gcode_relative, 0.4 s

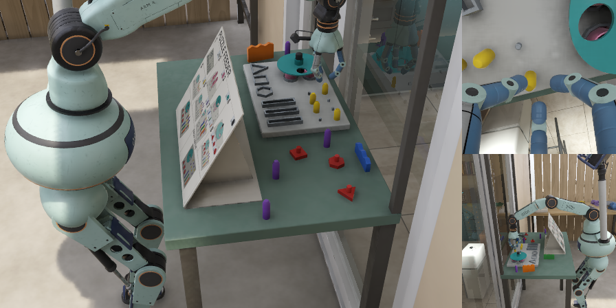R 644 136 79, 1 -1 -100, 73 68 0, 29, tips 0 -23 146, 19 11 146, -19 11 146. Base. Camera 219 -1295 978, 7 77 -63, 99 -12 -3

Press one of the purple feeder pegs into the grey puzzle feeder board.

G91 G1 X-17.8 Y78.4 Z35.7 A0.9 B-1.1 C-0.5 S30.4
